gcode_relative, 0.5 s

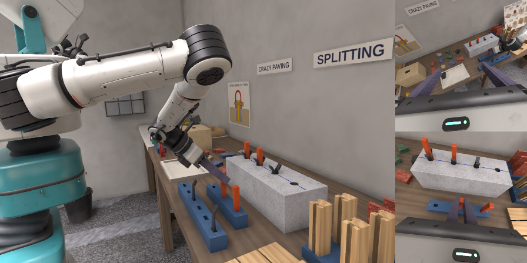R 516 -178 107, 67 -20 -71, -28 -96 0, 13. L 348 256 433, 69 -42 -59, -55 -83 -5, 128. Base. Camera 71 -738 399, 53 83 -19, 83 -55 -7

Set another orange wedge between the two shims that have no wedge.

T1 G91 G1 X9.6 Y-4.7 Z80.7 A0.0 B0.0 C0.0 S8.5
